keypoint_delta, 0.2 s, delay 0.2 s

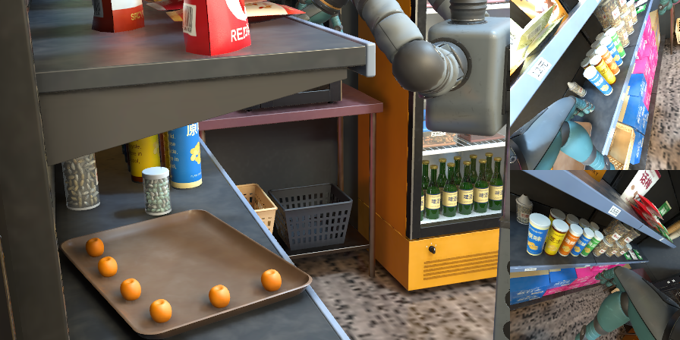R 132 239 1742, 0 100 0, -86 0 51, 96, tips 15 -12 123, 21 106 124, 4 106 125, -13 107 122, -28 104 102. L 80 269 1448, 2 100 -3, 90 -3 -43, 96, tips 15 12 123, 21 -106 124, 4 -106 125, -13 -107 122, -28 -104 102. Camera 538, -1 30 95, 100 4 0

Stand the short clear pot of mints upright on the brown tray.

R500500500500500500500500500 L465566517522493523503505462
